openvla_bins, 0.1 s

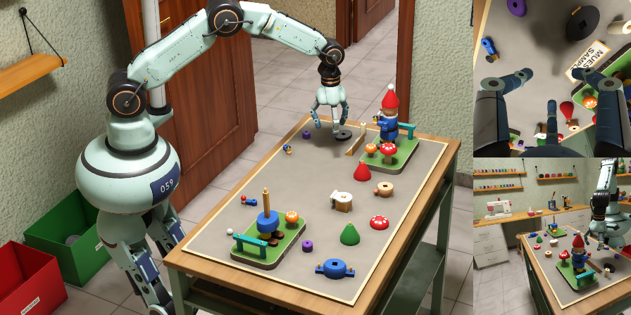R 305 -102 2086, 9 86 50, 91 13 -39, 71, tips 0 -43 147, 38 22 147, -38 22 146. Base. Camera 1126, -9 -85 -52

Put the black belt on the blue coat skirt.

138 125 147 127 115 121 127 128 128 128 128 128 128 128 128 128 128 128 128
